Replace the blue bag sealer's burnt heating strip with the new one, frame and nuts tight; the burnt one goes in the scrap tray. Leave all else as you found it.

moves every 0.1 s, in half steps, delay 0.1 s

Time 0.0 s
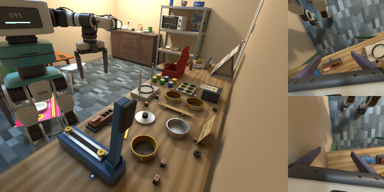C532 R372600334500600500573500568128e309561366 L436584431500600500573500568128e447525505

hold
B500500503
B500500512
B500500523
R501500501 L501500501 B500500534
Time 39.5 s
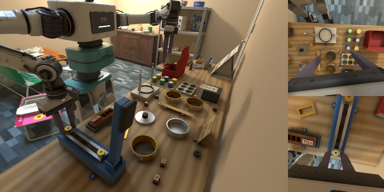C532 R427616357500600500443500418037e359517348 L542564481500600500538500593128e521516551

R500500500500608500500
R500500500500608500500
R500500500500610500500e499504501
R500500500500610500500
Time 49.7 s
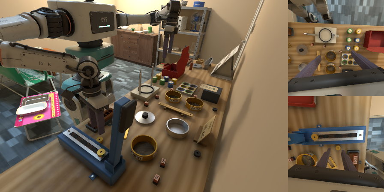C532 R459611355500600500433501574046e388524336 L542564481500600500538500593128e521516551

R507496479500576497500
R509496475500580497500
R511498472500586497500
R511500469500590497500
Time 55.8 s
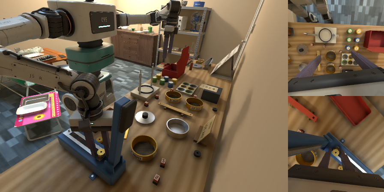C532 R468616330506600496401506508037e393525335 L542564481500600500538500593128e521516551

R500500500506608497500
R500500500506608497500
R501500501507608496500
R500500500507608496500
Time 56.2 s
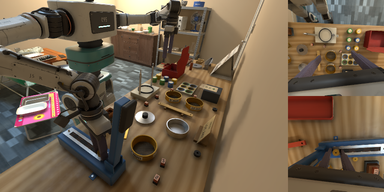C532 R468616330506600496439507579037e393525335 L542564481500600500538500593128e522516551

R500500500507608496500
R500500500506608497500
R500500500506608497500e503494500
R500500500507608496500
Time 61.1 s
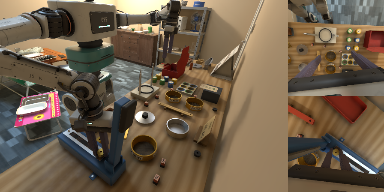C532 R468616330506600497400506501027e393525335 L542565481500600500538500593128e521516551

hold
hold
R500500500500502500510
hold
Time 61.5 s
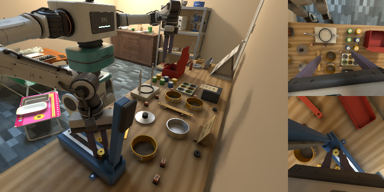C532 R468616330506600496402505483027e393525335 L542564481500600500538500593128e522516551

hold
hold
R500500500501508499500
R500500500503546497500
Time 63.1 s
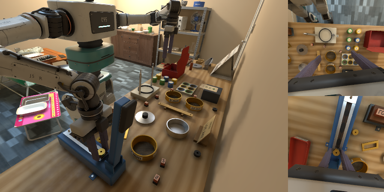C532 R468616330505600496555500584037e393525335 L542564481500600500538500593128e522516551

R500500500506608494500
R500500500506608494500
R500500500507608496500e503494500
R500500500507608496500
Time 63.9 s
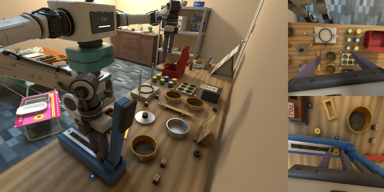C532 R468616330506600496578493437037e392525335 L542564481500600500538500593128e521516551

R500500500506600497500
R500500500503560497500
R500500500501520499500
R500500500
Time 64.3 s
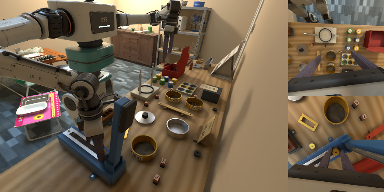C532 R468616330506600496530495405037e392526335 L542564481500600500538500593128e521516551

hold
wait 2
R500500500500500500486
hold
hold
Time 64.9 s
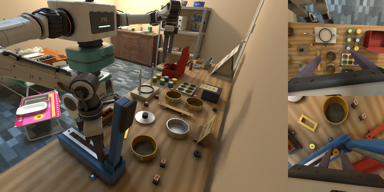C532 R468616330506600497530495405037e392526335 L542564481500600500538500593128e521516551

hold
hold
hold
R500500500497476500500
R500500500494432503500
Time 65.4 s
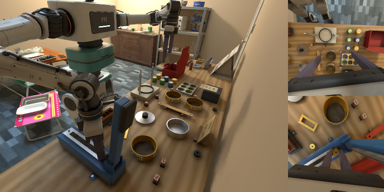C532 R468616330506600497530495405028e392526335 L542564481500600500538500593128e521516551

R500500500493402504500e501492499
R500500500494392503500
R500500500494392503500
R500500500493392501500
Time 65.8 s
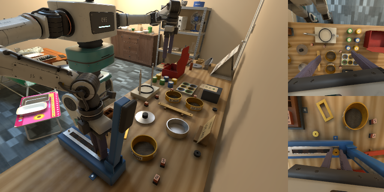C532 R468616330505600497582494443027e393525335 L542565481500600500538500593128e522517551

R500500500491392503500
R499500499493392504500
R499500499493392504500
R499502499493392504500
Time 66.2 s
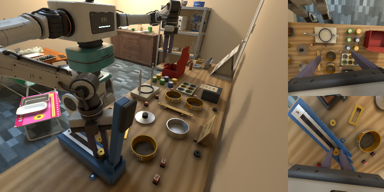C532 R468616330506600496597495522027e392525335 L542564481500600500538500593128e522517551

R499502499493392504500
R499502499493392504500e506494500
R499500499493392504500
R499500499491392506500
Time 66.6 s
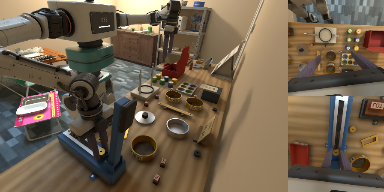C532 R468616330507600497549500587027e392525335 L542564481500600500538500593128e522516551

R499500499491392506500
R499502499491392506500
R499502499491392503500
R499500499491392503500
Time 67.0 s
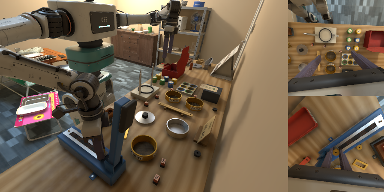C532 R468616330506600497469504595027e393525335 L542564481500600500538500593128e522516551

R499500499491392503500
R500500500491392503500e503494500
R500500500491392503500
R500500500491392503500
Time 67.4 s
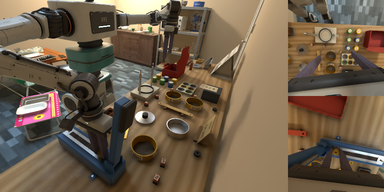C532 R468616330506600497409507541027e393525335 L542564481500600500538500593128e521516551

R500500500494418503500
R500502500497462500500
R500502500500490500500
hold
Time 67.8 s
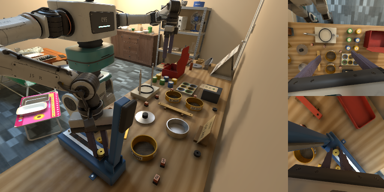C532 R468616330506600496401505484027e393525335 L542564481500600500538500593128e522516551

hold
R500502500500500500510
hold
hold
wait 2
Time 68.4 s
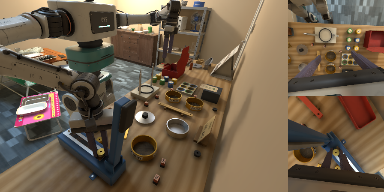C532 R468616330506600497402505483032e393525335 L542564481500600500538500593128e521516551

hold
R500498500501526499500
R500498500503570497500
R500500500504598496500
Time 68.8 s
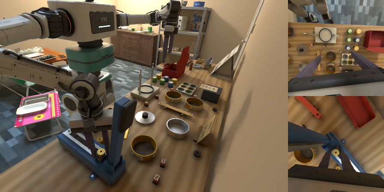C532 R468616330506600497401505491037e393525335 L542564481500600500538500593128e521516551

R500500500507606496500
R500500500507608496500
R500500500507608496500e503494500
R500500500507608496500
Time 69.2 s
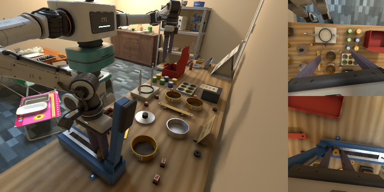C532 R468616330506600496424507565037e392525335 L542564481500600500538500593128e522516551

R501498499507608496500
R500500500506608497500
R500500500506608497500
R500500500507608496500
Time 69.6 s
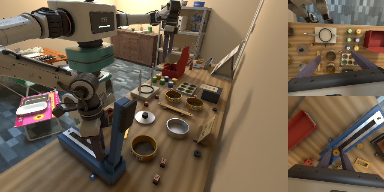C532 R468616330506600496497504600037e392525335 L542564481500600500538500593128e522516551

R500500500507608496500
R500502500507606496500
R500500500507606496500
R500500500507608496500e501492499
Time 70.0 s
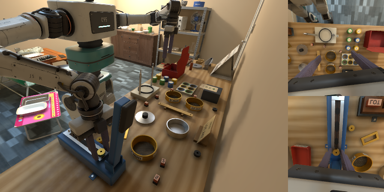C532 R468616330506600496571498570037e392526335 L542564481500600500538500593128e522516551

R499500501506608497500
R501498501506608497500
R500500500507608496500
R500500500506608494500
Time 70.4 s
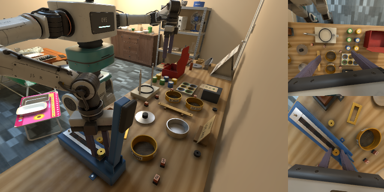C532 R468616330505600496600494495037e393525335 L542564481500600500538500593128e522517551

R500500500507608496500
R500502500507608496500
R500500500507608496500
R500500500506582497500
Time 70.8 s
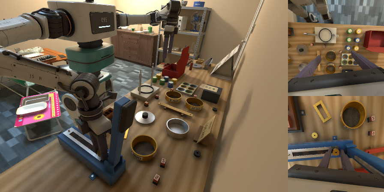C532 R468616330506600497563494423037e392526335 L542564481500600500538500593128e522517551

R500500500501538499500
hold
R500500500500500500500
hold
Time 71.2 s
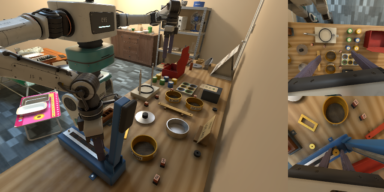C532 R468616330506600496530495405037e392526335 L542564481500600500538500593128e522517551

R500500500500500500486
hold
hold
hold
hold
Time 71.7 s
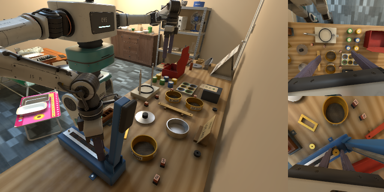C532 R468616330506600496530495405029e392526335 L542564481500600500538500593128e522517551

hold
R500500500499476501500
R500500500496432501500
R500500500494402503500e500494500
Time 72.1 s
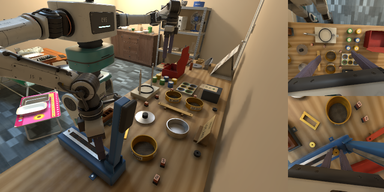C532 R468616330506600497544495410028e392526335 L542564481500600500538500593128e522517551

R499500499491392503500
R499500499491392503500
R500500500493392504500
R500500500493392504500
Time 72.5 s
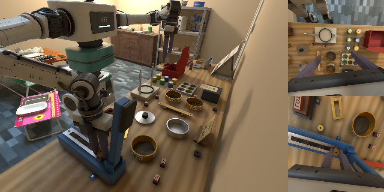C532 R468616330506600496595493471027e392525335 L542564481500600500538500593128e521516551

R500500500493392504500
R500500500493392504500
R500500500494392506500e501492499
R500500500494392506500
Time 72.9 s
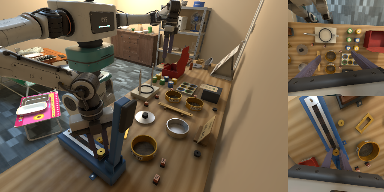C532 R468616330506600496586497551027e392526335 L542564481500600500538500593128e521516551

R499500499493392504500
R499500499493392504500
R499500499493392504500
R499500499493392504500
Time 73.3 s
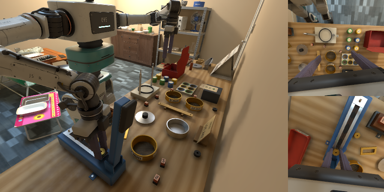C532 R468616330506600497520502598027e392525335 L542564481500600500538500593128e522516551

R499500499490392504500
R499500499490392504500
R499500499491392503500
R499500499491392503500e500494500
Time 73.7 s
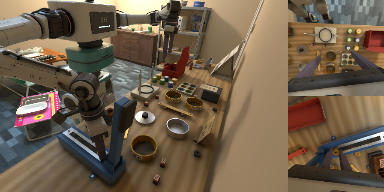C532 R468616330506600497442506581027e393525335 L542564481500600500538500593128e522516551

R499500499491392503500
R499500499491392503500
R499502499491392503500
R499502499494418503500
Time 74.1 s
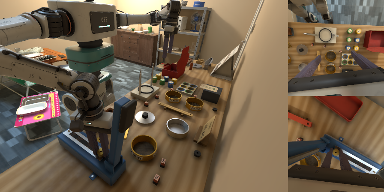C532 R468616330506600497401506511027e393525335 L542564481500600500538500593128e522516551

R499502499496462501500
R499502499499490501500
R499502499500498500500
hold
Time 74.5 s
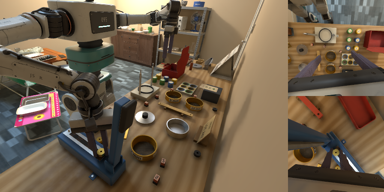C532 R468616330506600496402505483027e393525335 L542564481500600500538500593128e521516551

hold
R499500499500502500510
hold
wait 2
R501500501501524499500
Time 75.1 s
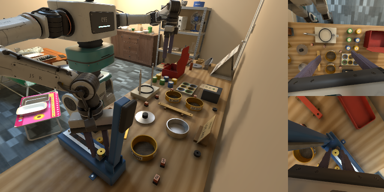C532 R468616330506600496401505484037e392525335 L542564481500600500538500593128e522516551

R503500500504568496500
R503500500506598494500
R500500500507608496500e503496500
R500500500507608496500
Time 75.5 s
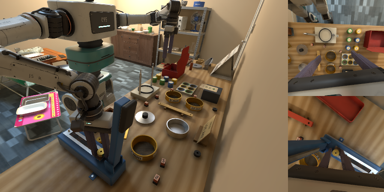C532 R468616330506600496404507528037e392525335 L542564481500600500538500593128e522516551

R501500501506608497500
R499502501506608497500
R500500500507608496500
R500500500507608496500
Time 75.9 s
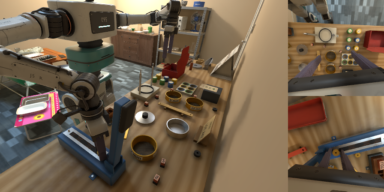C532 R468616330506600496456506590037e393525335 L542564481500600500538500593128e521516551

R500500500507608496500
R500500500507608496500e501494499
R500500500507608496500
R503498500507606496500
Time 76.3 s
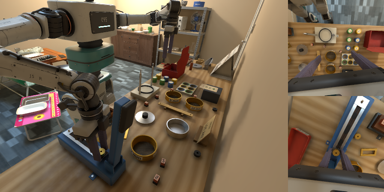C532 R468616330506600496537501593037e392525335 L542565481500600500538500593128e522517551

R500500500506606497500
R500500500506608497500
R500500500507608496500
R497500500507608496500
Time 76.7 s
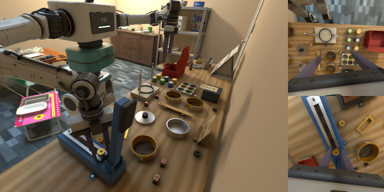C532 R468616330506600496593496536037e393525335 L542564481500600500538500593128e522517551

R499500499507608496500
R500500500507608496500
R501500501507608496500e500494500
R500500500506608497500
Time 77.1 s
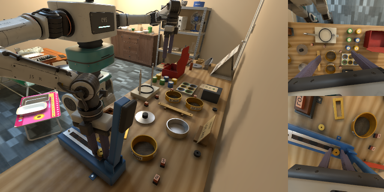C532 R468616330506600497589493455037e392526335 L542564481500600500538500593128e522517551

R500500500504608496500
R500502500504582496500
R500500500503538497500
hold
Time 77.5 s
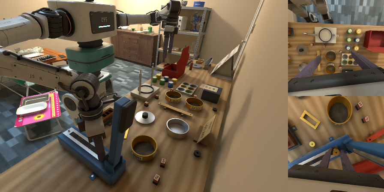C532 R468616330506600496534494406037e392526335 L542564481500600500538500593128e522516551

hold
R500500500500500500500
hold
hold
R500500500500500500486
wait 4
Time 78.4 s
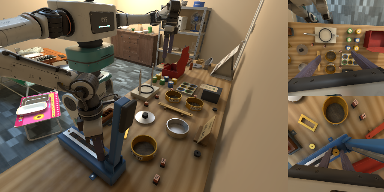C532 R468616330506600496530495405031e392526335 L542564481500600500538500593128e521516551

hold
R500500500499476501500
R500500500494432503500
R500500500493400504500
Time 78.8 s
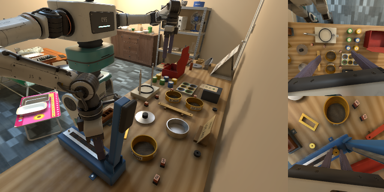C532 R468616330506600497537495407028e392526335 L542564481500600500538500593128e521516551

R500500500493392504500
R500500500494392503500
R500500500494392503500e500494500
R500500500493392504500
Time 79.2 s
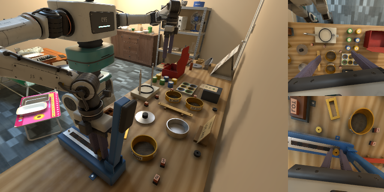C532 R468616330506600496592493461027e392526335 L542564481500600500538500593128e521516551

R500500500493392504500
R500500500493392504500
R500500500494392503500
R499500499494392503500
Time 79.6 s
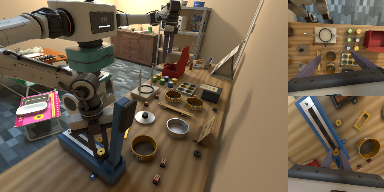C532 R468616330506600496591496542027e393525335 L542564481500600500538500593128e522516551

R499500499493394504500
R499500499491394506500e504494499
R499500499491392506500
R499500499493392504500
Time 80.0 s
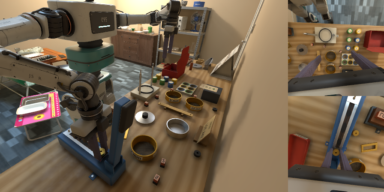C532 R468616330506600497531501595027e392525335 L542565481500600500538500593128e521516551

R499500499491392503500
R499502499490392504500
R499502499490392504500
R499502499491392503500
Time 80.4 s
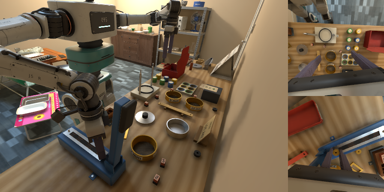C532 R468616330506600497451505587027e392525335 L542564481500600500538500593128e522516551

R499502499491392503500
R499502499491392503500e503494500
R499502499493392504500
R499502499494416503500
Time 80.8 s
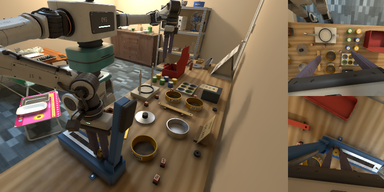C532 R468616330506600497403507522027e393525335 L542564481500600500538500593128e522516551

R499502499497460500500
hold
hold
R499502499500500500510
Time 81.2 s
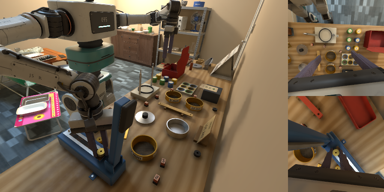C532 R468616330506600497402506483027e393525335 L542564481500600500538500593128e522516551

hold
hold
hold
hold
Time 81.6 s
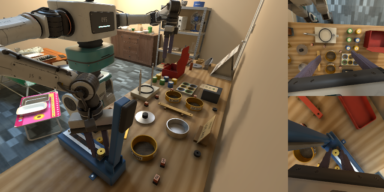C532 R468616330506600497402505483037e393525335 L542564481500600500538500593128e521516551

R501498501
R501498501500508500500
R503498500501544499500
R501500499504582496500
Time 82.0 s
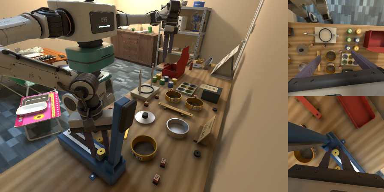C532 R468616330506600497401506490037e392525335 L542564481500600500538500593128e522516551

R500500500507598496500
R500500500507602496500
R500500500506602497500
R500500500506602497500
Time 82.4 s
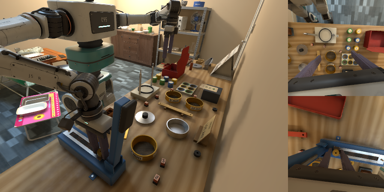C532 R468616330506600496421507561037e392525335 L542564481500600500538500593128e521516551

R501500501506602497500e503496500
R501500501507602496500
R500500500507602496500
R497502500506602497500
